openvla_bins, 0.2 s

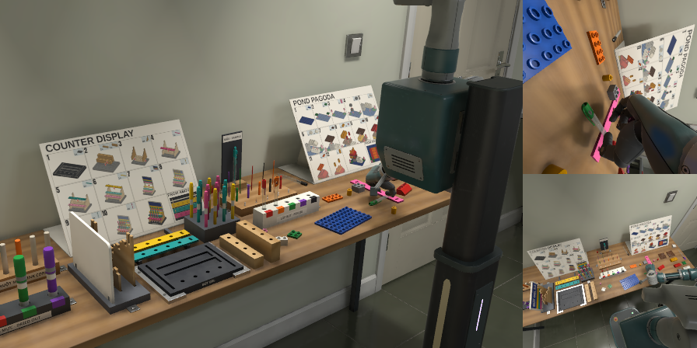R 398 61 1948, 44 59 68, -65 -31 69, 10, tips 17 29 107, 18 65 108, 7 43 74, -10 40 66, -21 39 60. Base. Camera 785, 4 -93 -37

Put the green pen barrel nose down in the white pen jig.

129 130 128 127 128 127 28 128 128 128 128 128 128 128 128 128 128 128 128 128 128 128 128 128 128
